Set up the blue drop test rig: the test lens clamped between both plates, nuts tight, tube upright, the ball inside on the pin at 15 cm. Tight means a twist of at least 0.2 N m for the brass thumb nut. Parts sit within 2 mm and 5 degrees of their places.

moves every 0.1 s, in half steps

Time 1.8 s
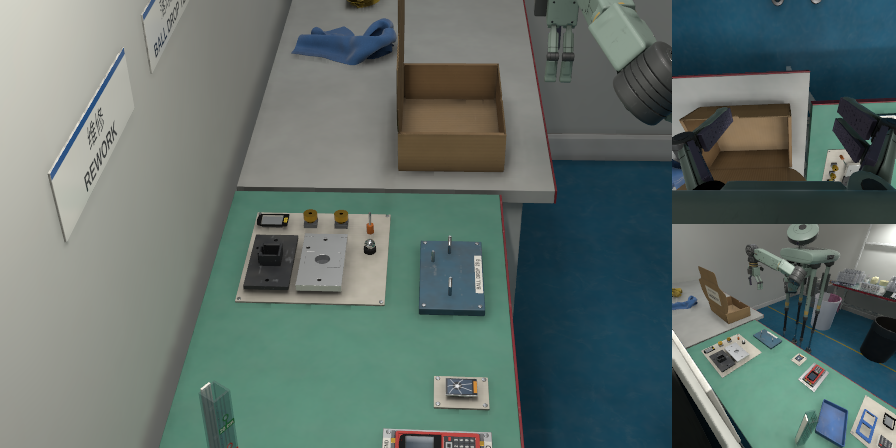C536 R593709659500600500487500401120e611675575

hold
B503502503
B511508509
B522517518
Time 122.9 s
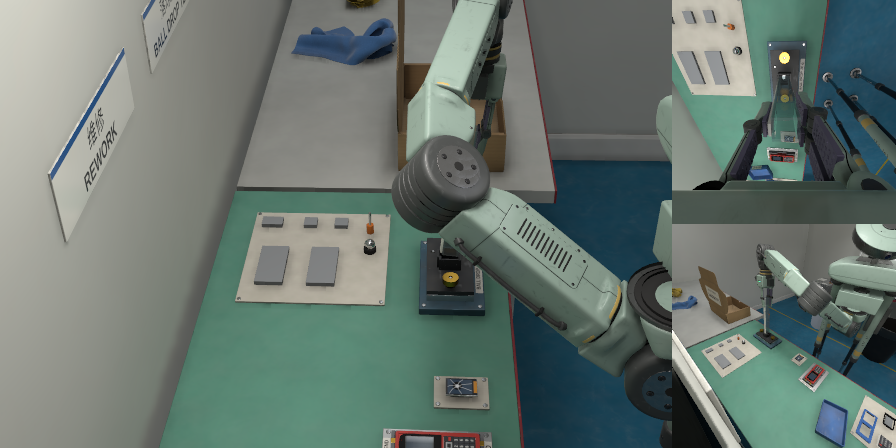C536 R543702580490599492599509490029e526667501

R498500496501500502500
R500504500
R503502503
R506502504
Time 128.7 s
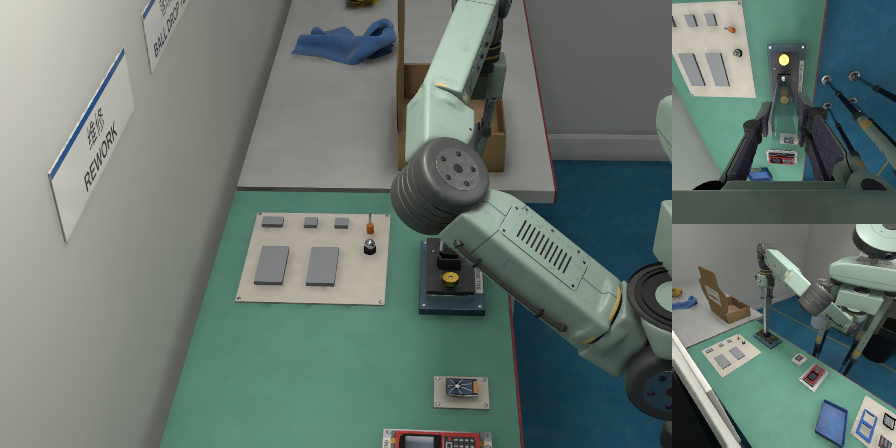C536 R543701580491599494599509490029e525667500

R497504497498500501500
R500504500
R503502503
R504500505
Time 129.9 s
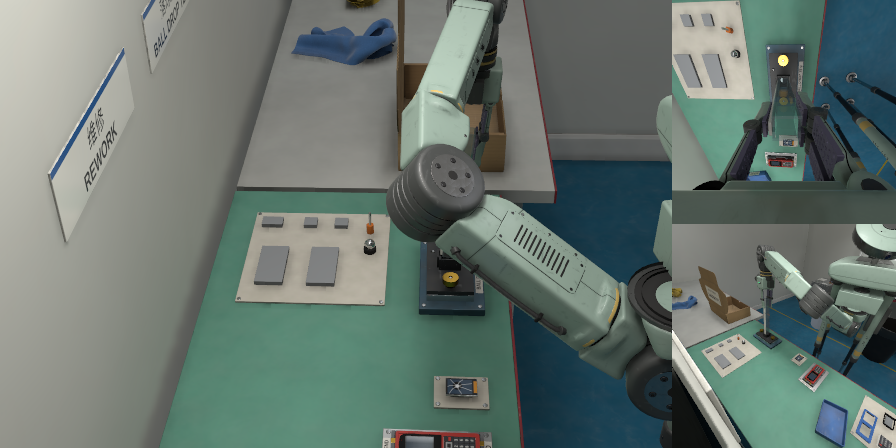C536 R542703579493600496599507490029e524669499

R503502503500500500500
hold
R500500500
hold
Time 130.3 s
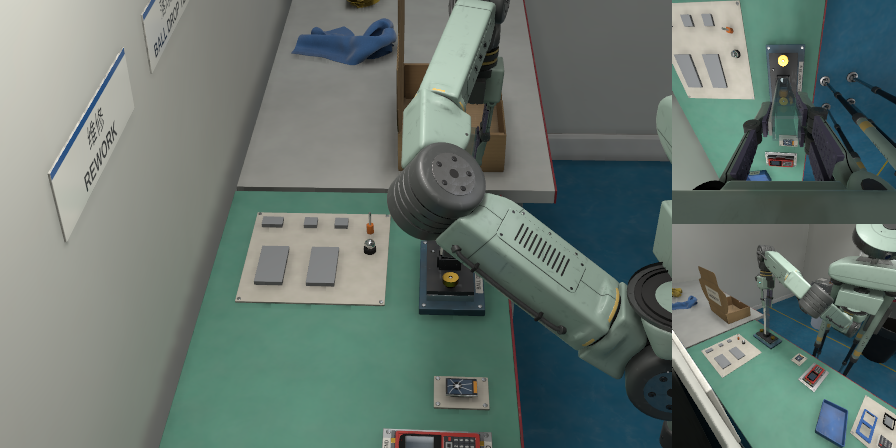C536 R543703580492600495599507490029e524668499

hold
R501496502503500497500
R501492502
hold
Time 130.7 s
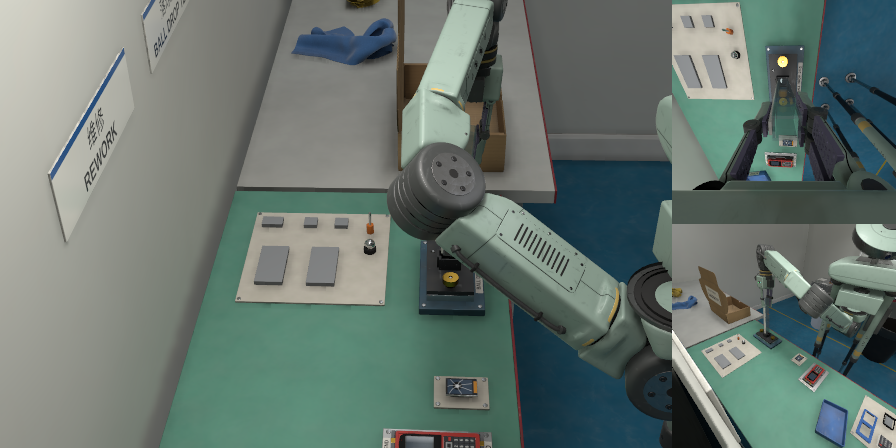C536 R543702580493600496599506490029e524668499

R502496499
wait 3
R500500500
hold
hold
R499498498
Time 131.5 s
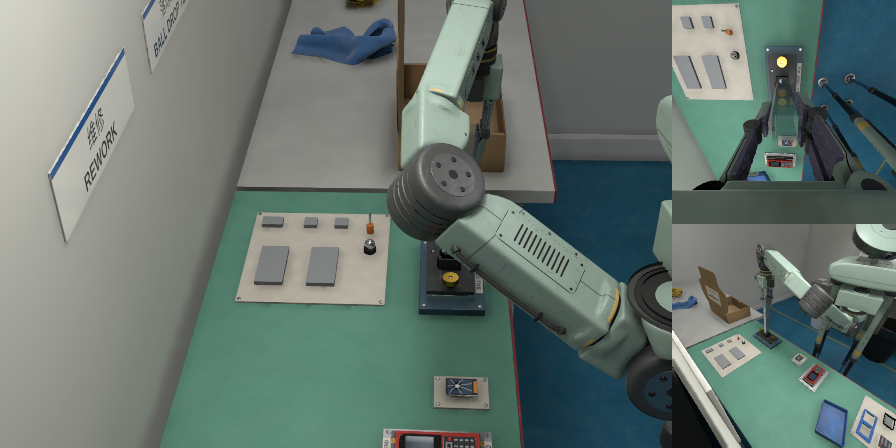C536 R543702580494600497599506490029e524668499

R499496498499502503500
R499496498
R499500498499500503500
R500504500
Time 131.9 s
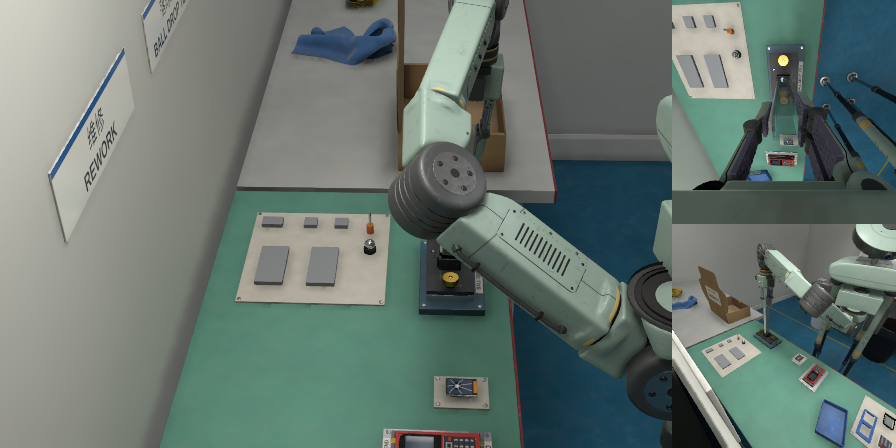C536 R542702579492600496599507490029e525668499

R503504503
R504500505
R504500505
R503502503
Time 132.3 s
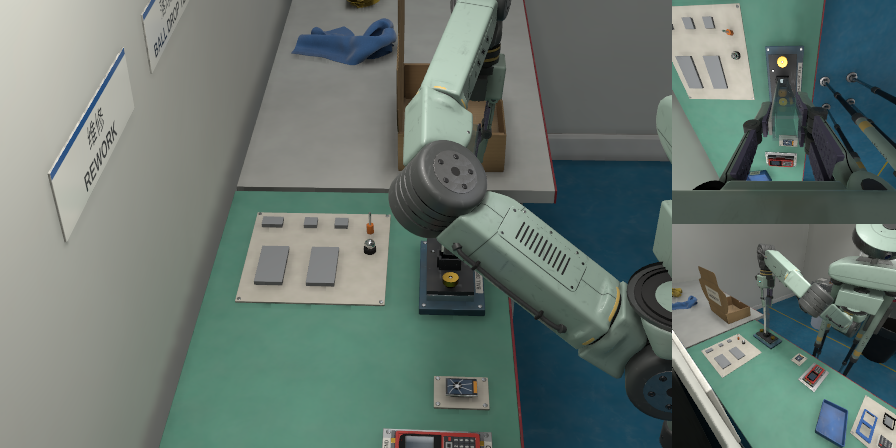C536 R543702580492600496599507490029e525668500

R503504501
R499506498502500499500
R494508496503500497500
R501502502501500497500
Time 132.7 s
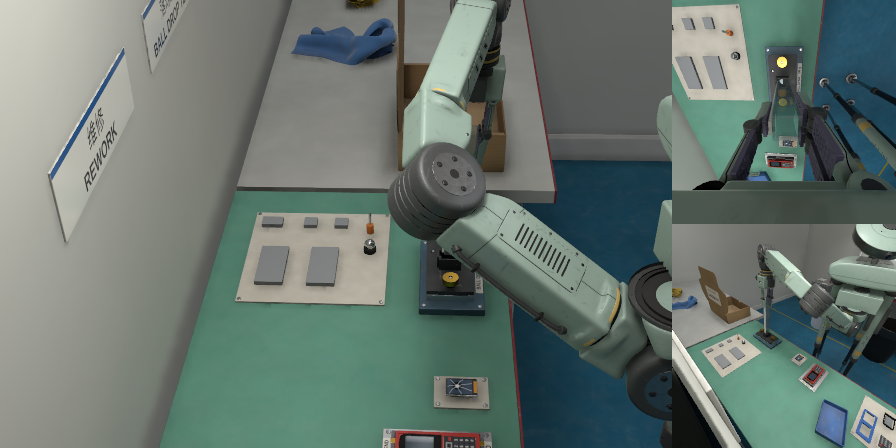C536 R543702580493600497599507490029e524668499

hold
hold
hold
R498502501
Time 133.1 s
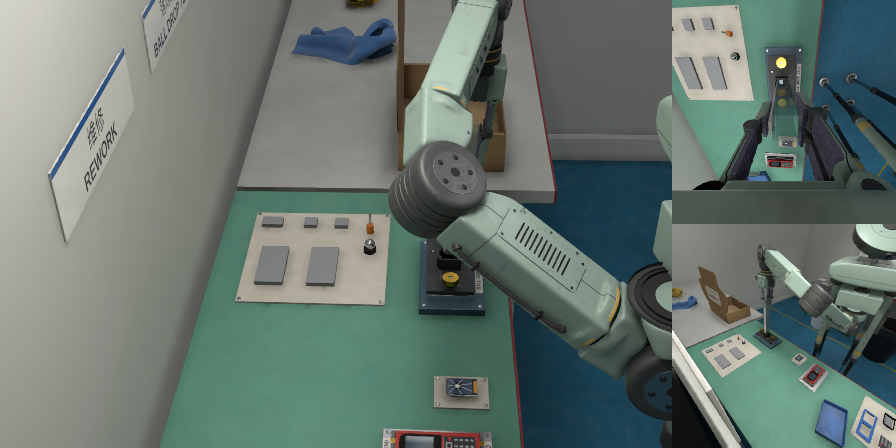C536 R544702580492600497599507490029e525668500

hold
R501502502501500497500
R501498502
R500494500
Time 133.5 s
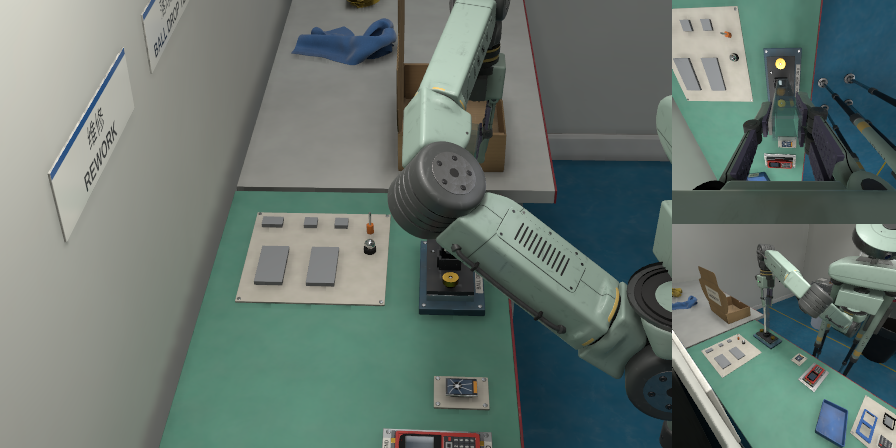C536 R544702581494600497599506490029e525668500

R499494498502500499500
hold
R500500500
hold
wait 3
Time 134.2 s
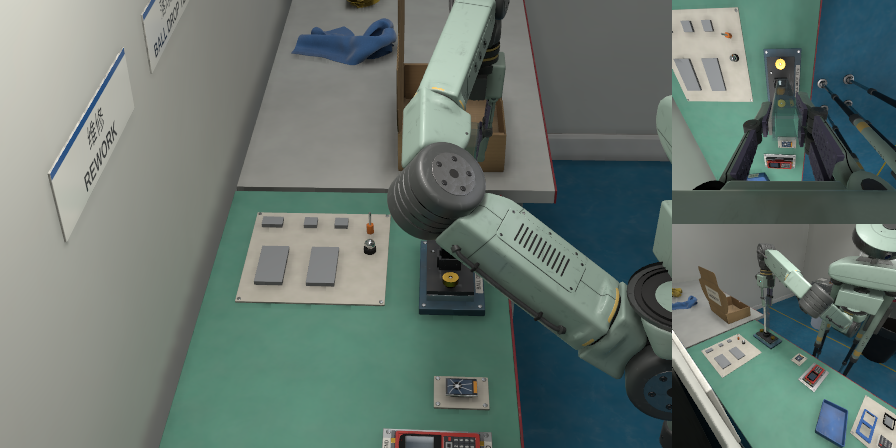C536 R544702581494600498599506490029e524668499

R494496496497500503500
R490492492496500506500
R492494493497500503500
hold
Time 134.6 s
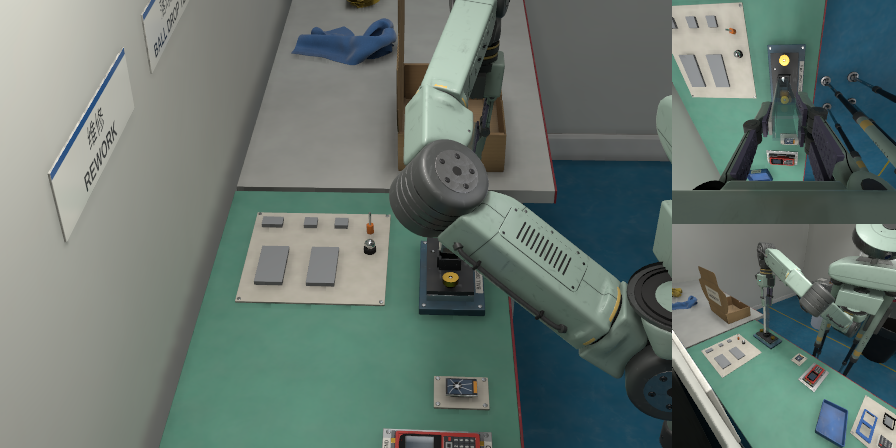C536 R542701579491600496599508490029e525667499

hold
hold
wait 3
R500502500
R503506501500496500500
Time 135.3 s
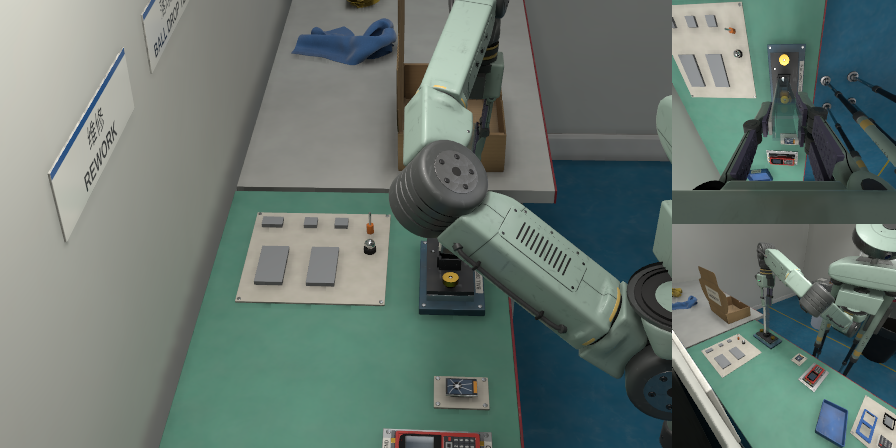C536 R542701579492600496599508490029e525667499

R503510501
R501510502
R500506500
R503502501
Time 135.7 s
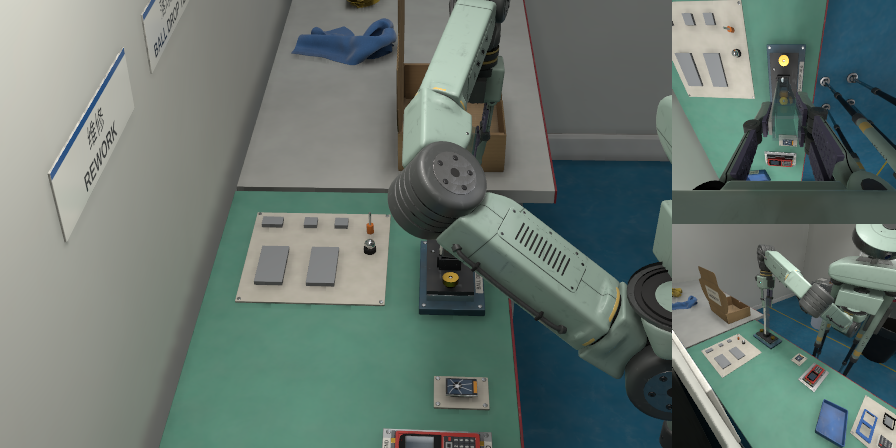C536 R543703580492600496599508491029e525668499

R503500503
R504500505
R503500503
hold
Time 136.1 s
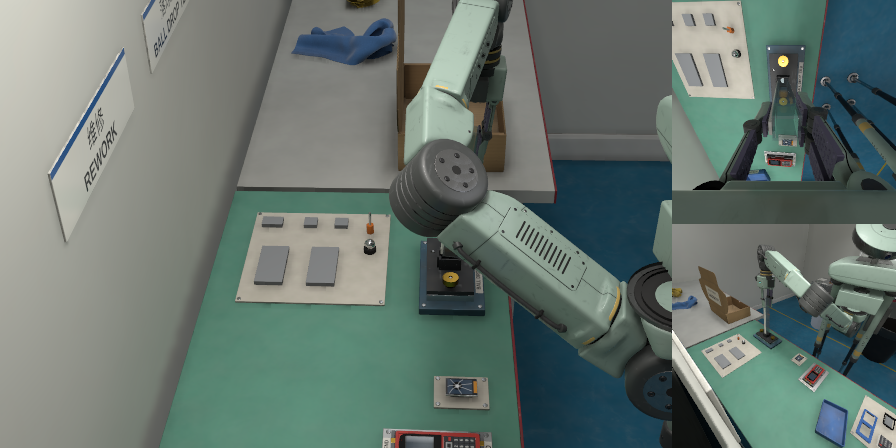C536 R543703580491599495599509491029e525668500

R502502499
R500502500
R500502500
hold
hold
